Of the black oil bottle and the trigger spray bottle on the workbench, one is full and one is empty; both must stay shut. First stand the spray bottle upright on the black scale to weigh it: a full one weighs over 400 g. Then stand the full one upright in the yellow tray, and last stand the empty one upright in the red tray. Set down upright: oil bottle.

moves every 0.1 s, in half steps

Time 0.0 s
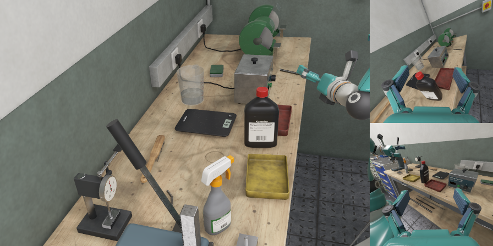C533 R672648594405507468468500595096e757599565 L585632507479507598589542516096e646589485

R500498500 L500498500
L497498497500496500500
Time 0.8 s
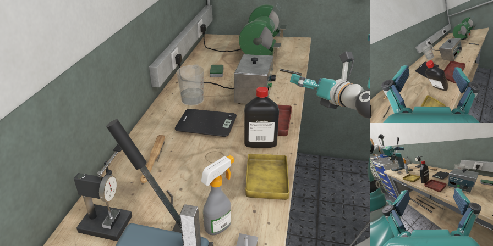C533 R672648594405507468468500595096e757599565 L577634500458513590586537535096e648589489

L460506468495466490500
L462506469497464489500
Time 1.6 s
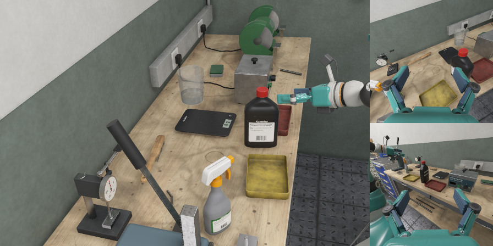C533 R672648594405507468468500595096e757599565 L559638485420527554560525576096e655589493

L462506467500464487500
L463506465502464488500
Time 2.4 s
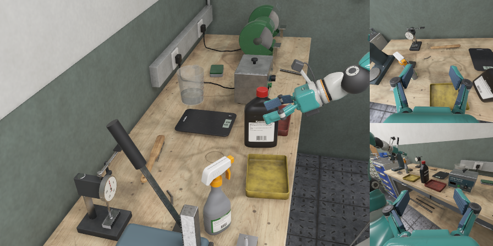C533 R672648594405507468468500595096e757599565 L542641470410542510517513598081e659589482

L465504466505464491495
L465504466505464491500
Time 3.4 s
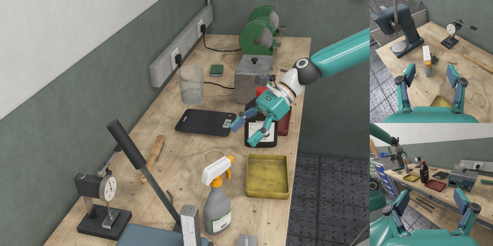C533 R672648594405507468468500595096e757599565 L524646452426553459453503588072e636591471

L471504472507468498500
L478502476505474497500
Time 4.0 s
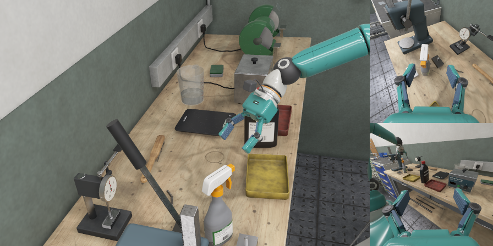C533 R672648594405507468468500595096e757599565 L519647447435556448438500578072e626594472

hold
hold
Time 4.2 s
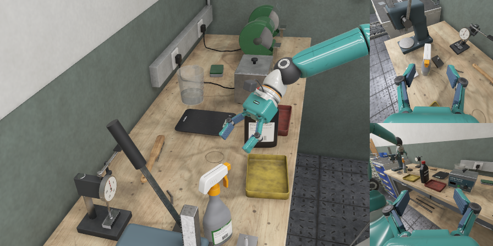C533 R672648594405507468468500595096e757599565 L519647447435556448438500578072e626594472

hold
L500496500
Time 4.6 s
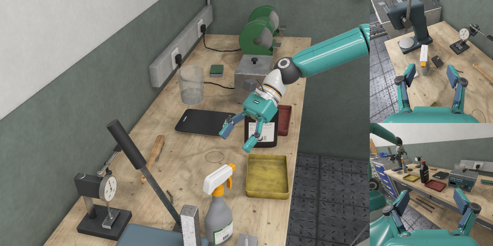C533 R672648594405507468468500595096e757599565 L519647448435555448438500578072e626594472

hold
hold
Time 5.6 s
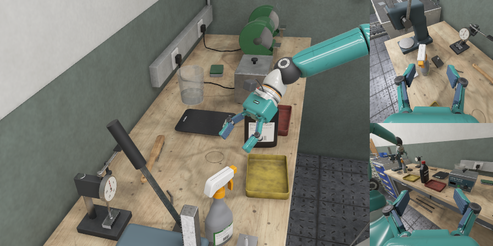C533 R672648594405507468468500595096e757599565 L519647448435555448438500578072e626594472

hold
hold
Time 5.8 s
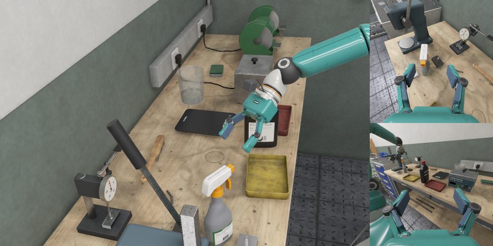C533 R672648594405507468468500595096e757599565 L519647448435555448438500578072e626594472

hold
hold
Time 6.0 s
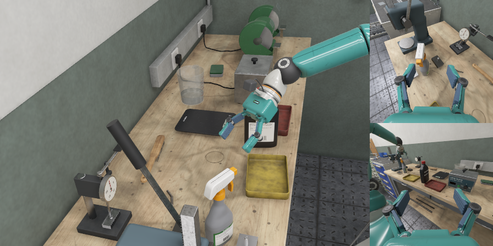C533 R672648594405507468468500595096e757599565 L519647448435555448438500578072e626594472

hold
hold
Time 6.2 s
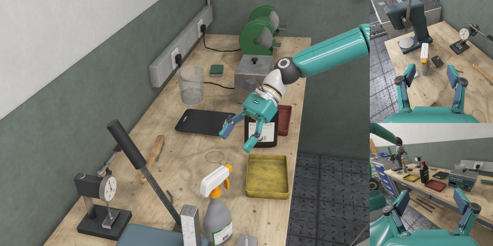C533 R672648594405507468468500595096e757599565 L519647448435555448438500578072e626594472

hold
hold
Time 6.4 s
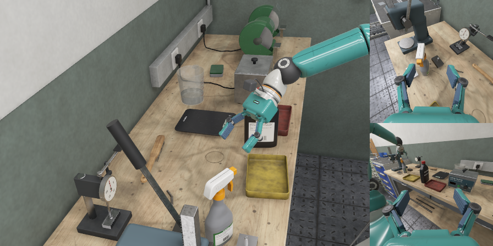C533 R672648594405507468468500595096e757599565 L519647448435555448438500578072e626594472

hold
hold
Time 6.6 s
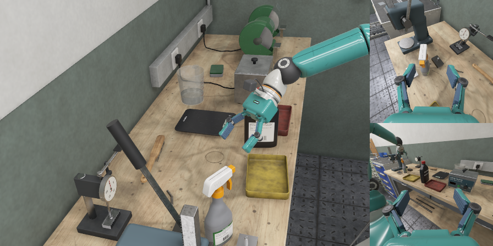C533 R672648594405507468468500595096e757599565 L519647448435555448438500578072e626594472

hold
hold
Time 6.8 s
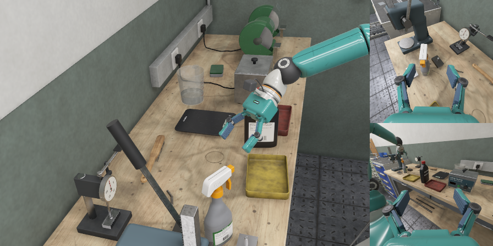C533 R672648594405507468468500595096e757599565 L519647448435555448438500578072e626594472

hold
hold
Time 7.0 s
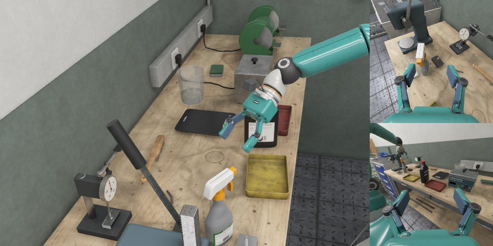C533 R672648594405507468468500595096e757599565 L519647448435555448438500578072e626594472

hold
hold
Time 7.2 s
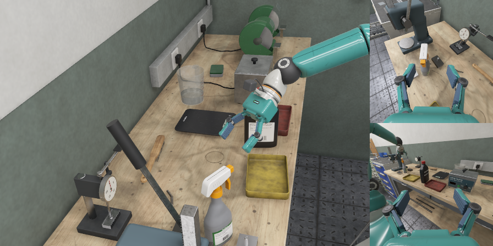C533 R672648594405507468468500595096e757599565 L519647448435555448438500578072e626594472

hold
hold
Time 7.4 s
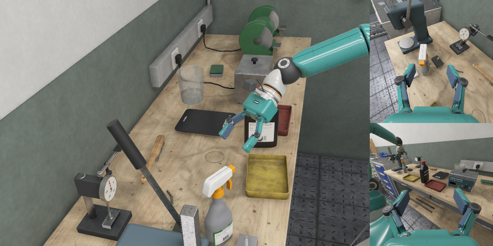C533 R672648594405507468468500595096e757599565 L519647448435555448438500578072e626594472

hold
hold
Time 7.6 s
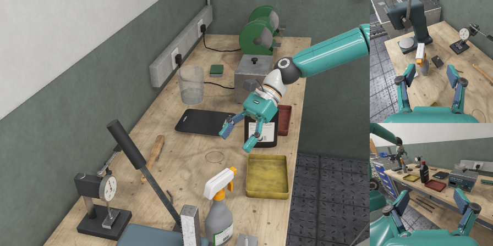C533 R672648594405507468468500595096e757599565 L519647448435555448438500578072e626594472

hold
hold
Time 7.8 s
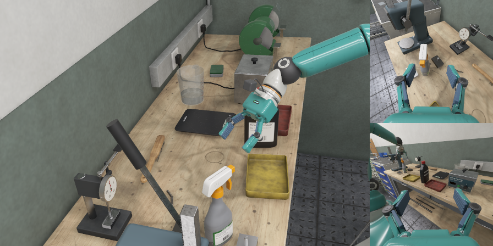C533 R672648594405507468468500595096e757599565 L519647448435555448438500578072e626594472

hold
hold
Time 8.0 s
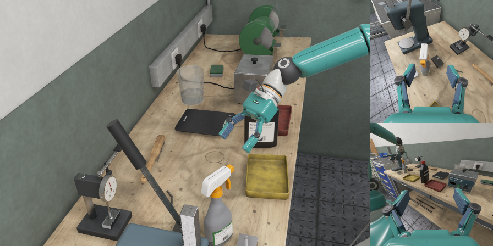C533 R672648594405507468468500595096e757599565 L519647448435555448438500578072e626594472

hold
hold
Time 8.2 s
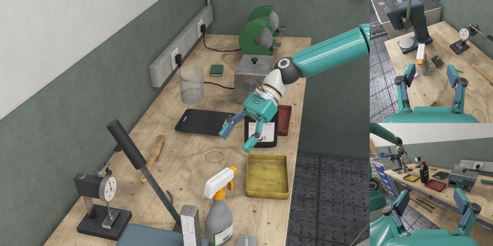C533 R672648594405507468468500595096e757599565 L519647448435555448438500578072e626594472

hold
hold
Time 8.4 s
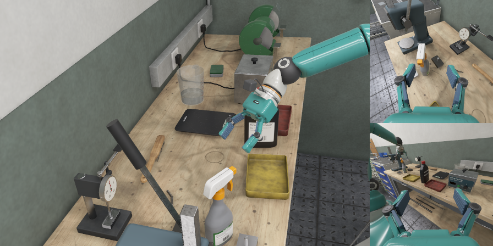C533 R672648594405507468468500595096e757599565 L519647448435555448438500578072e626594472

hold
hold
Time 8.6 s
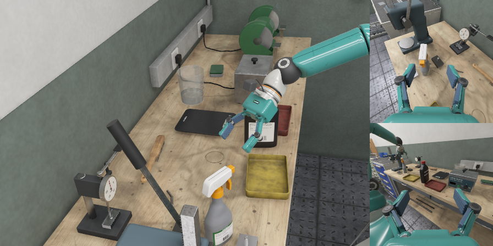C533 R672648594405507468468500595096e757599565 L519647448435555448438500578072e626594472

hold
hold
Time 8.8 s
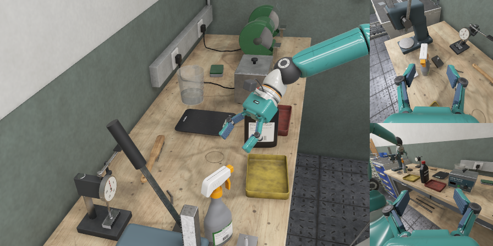C533 R672648594405507468468500595096e757599565 L519647448435555448438500578072e626594472

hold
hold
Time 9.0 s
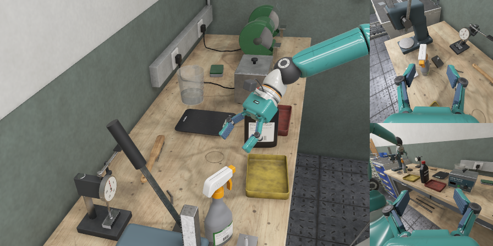C533 R672648594405507468468500595096e757599565 L519647448435555448438500578072e626594472

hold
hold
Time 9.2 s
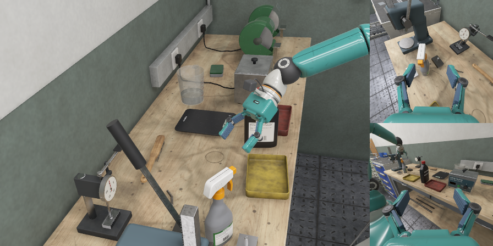C533 R672648594405507468468500595096e757599565 L519647448435555448438500578072e626594472

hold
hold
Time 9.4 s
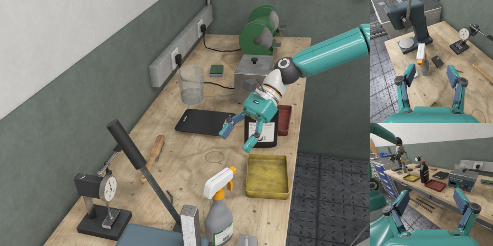C533 R672648594405507468468500595096e757599565 L519647448435555448438500578072e626594472

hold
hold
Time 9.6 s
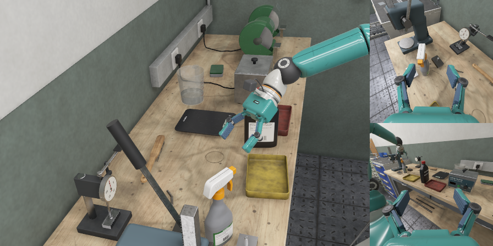C533 R672648594405507468468500595096e757599565 L519647448435555448438500578072e626594472

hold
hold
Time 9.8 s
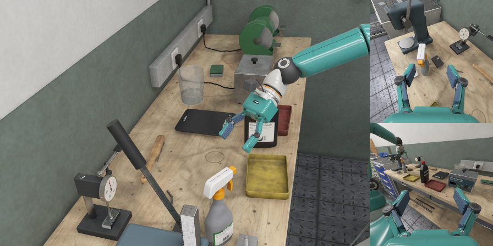C533 R672648594405507468468500595096e757599565 L519647448435555448438500578072e626594472

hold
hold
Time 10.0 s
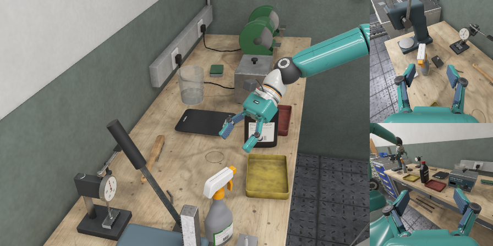C533 R672648594405507468468500595096e757599565 L519647448435555448438500578072e626594472

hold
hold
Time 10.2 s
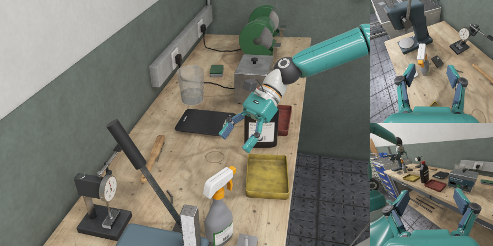C533 R672648594405507468468500595096e757599565 L519647448435555448438500578072e626594472

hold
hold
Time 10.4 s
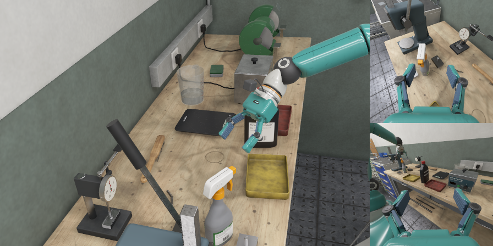C533 R672648594405507468468500595096e757599565 L519647448435555448438500578072e626594472

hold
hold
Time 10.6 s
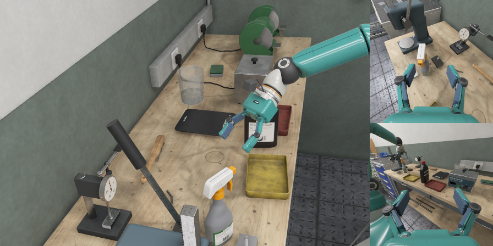C533 R672648594405507468468500595096e757599565 L519647448435555448438500578072e626594472

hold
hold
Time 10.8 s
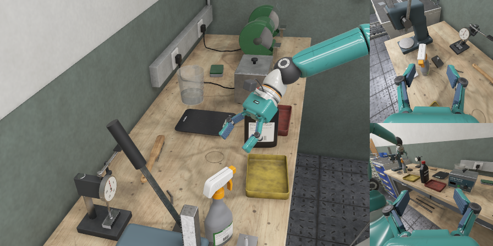C533 R672648594405507468468500595096e757599565 L519647448435555448438500578072e626594472

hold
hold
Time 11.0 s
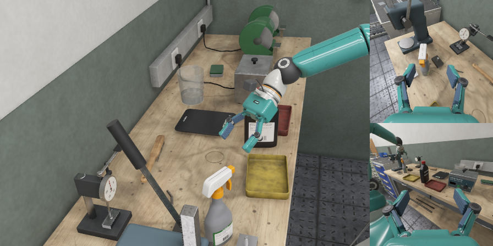C533 R672648594405507468468500595096e757599565 L519647448435555448438500578072e626594472

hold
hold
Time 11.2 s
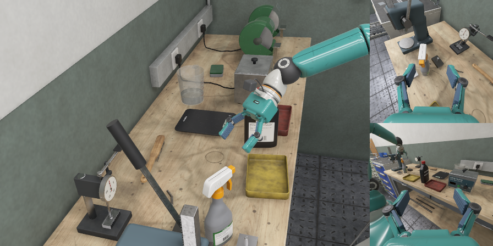C533 R672648594405507468468500595096e757599565 L519647448435555448438500578072e626594472

hold
L496504486
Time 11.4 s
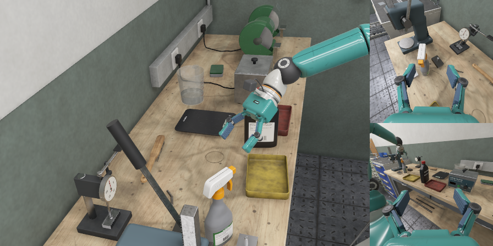C533 R672648594405507468468500595096e757599565 L519647447435555448438500578072e626594472

L490510472
L481520454
